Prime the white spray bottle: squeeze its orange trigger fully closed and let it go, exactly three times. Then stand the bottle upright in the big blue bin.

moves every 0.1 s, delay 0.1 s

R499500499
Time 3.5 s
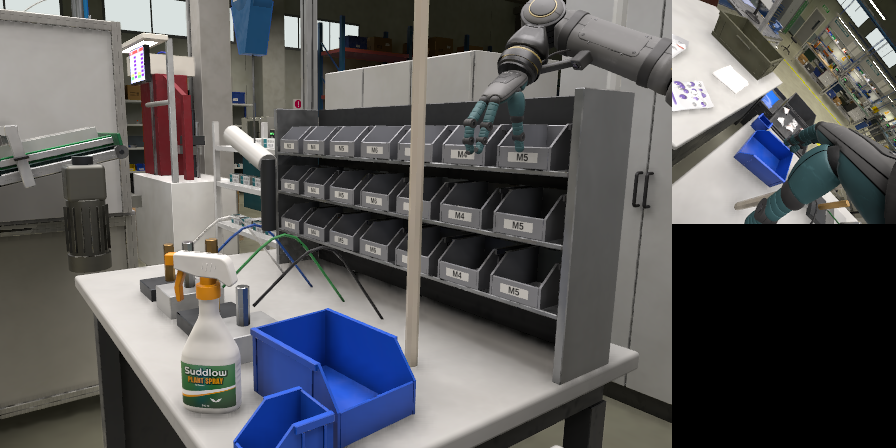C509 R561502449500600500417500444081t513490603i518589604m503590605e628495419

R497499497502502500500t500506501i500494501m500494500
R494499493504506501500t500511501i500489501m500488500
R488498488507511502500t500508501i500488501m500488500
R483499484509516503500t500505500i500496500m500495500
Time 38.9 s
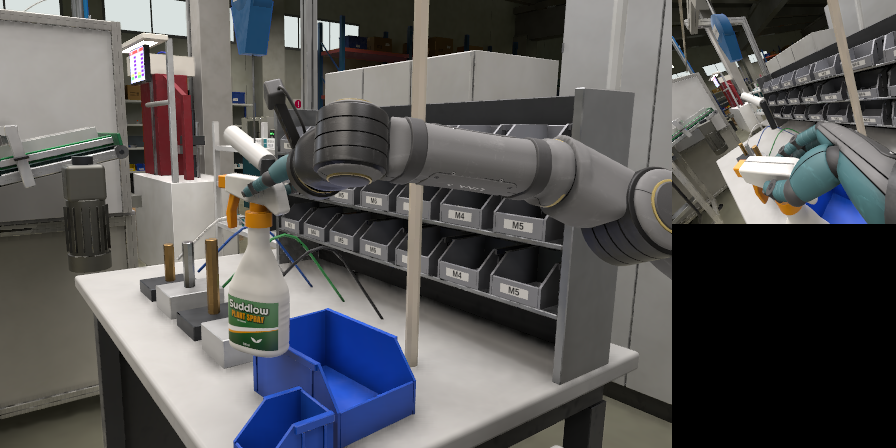C509 R478514414419538545548500588019t512521605i518552605m503553606e578519385

R542493533500504500500t504519494
R543506534500504500500
R538521529
R531532524500503500500
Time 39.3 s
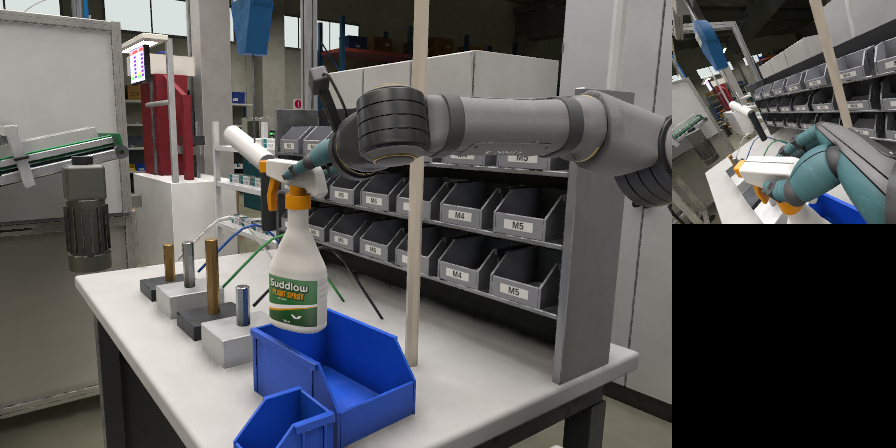C509 R491511425421537548552500585019t513521605i518552605m503553606e590505393

R523545517
R516554512e507496510
R510557508499502499500e499501509
R506553505e494505507
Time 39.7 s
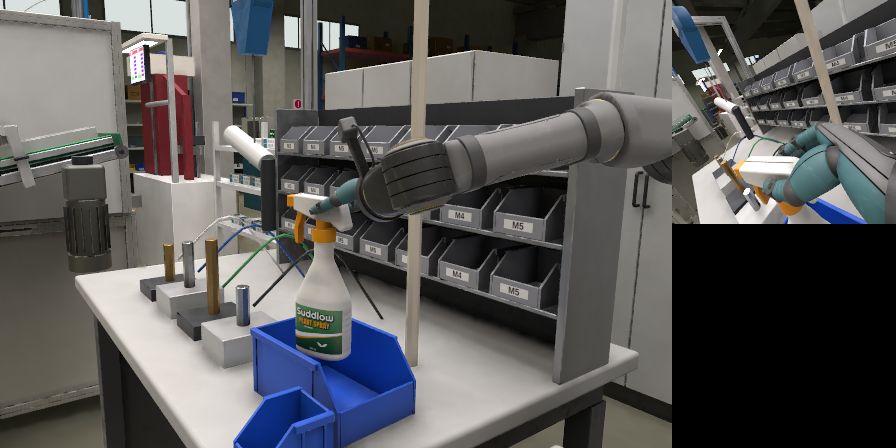C509 R498525431422537550554500584019t513521605i518553605m503553606e598499397

R504544502
R503534501
R502521500500500500500
hold
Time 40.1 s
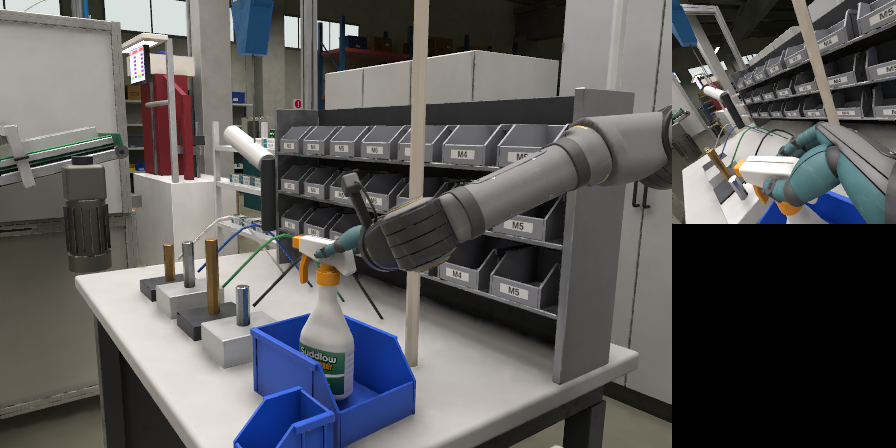C509 R499539432422538551555500584019t513521605i518553605m503553606e596501399

hold
hold
hold
R500500499t502514496i499492497m501493497
Rt501505499i500497499m500498499
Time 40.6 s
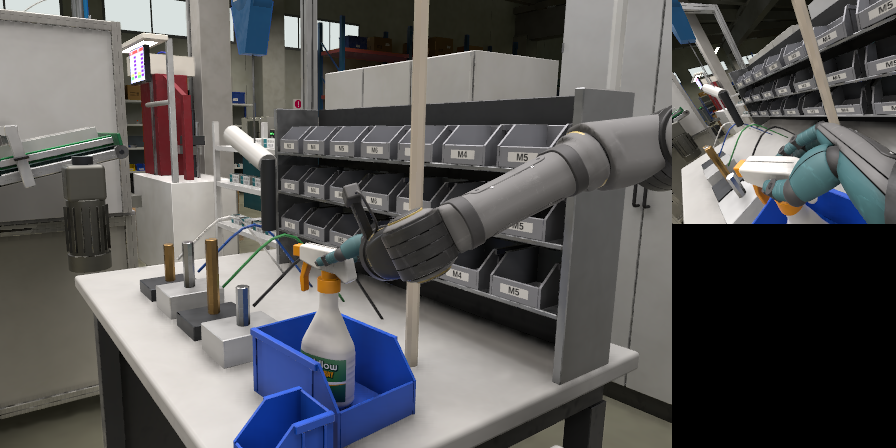C509 R499540432422537551555500584019t513521605i518553605m503553606e595501399

Rt500499500i500501500m500501500
R500499500t500499500i500502500m500502500
Rt500499500i500502500m500502500
Rt500498500i500502500m500502500
Rt500495500i500506500m500507500
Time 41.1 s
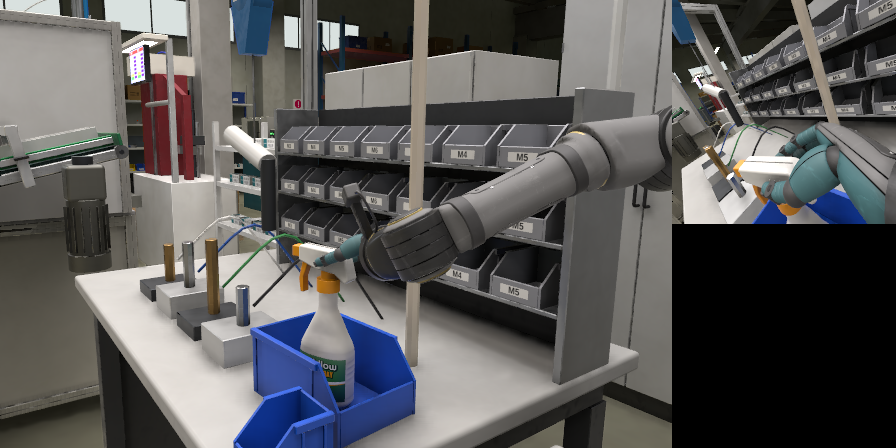C509 R499540432422537551555500584023t513519605i518555605m503555606e595501399

Rt500494500i500507500m500508500
Rt500496500i500506500
Rt500500499
Rt500502500
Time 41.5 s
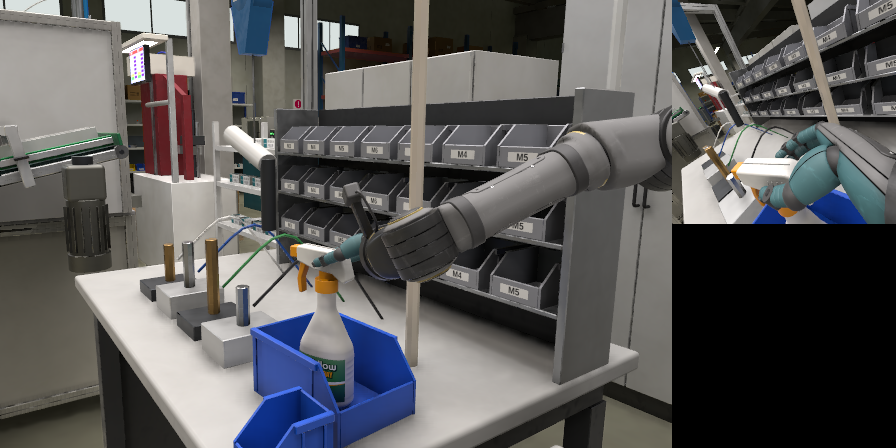C509 R499540432422537551555500584036t513514605i518561605m503562606e595501399

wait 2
R505494496t500495500i500506500m500505500
R509487492t500489500i500511500m500511500
R513476488t500488500i500512500m500511500
R514467486
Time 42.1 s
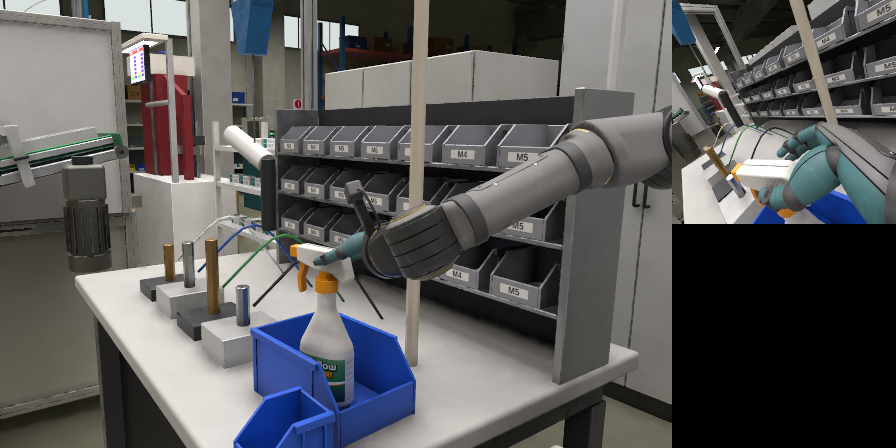C509 R500539431422537550555500584044t513511605i518568606m503568606e596500398

R515457486
R516449487
R517443489
R518441490
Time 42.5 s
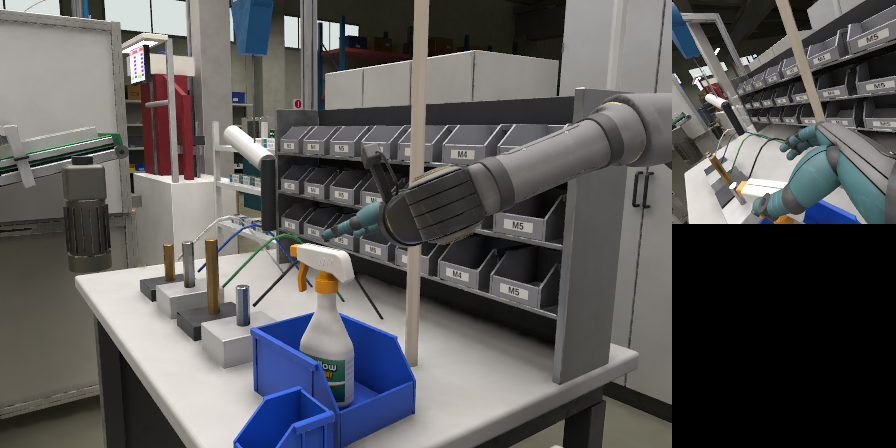C509 R505527427422537550554500584060t513503605i518576605m503575606e603496396

R518441491
R517443491
R515449493
R512457494
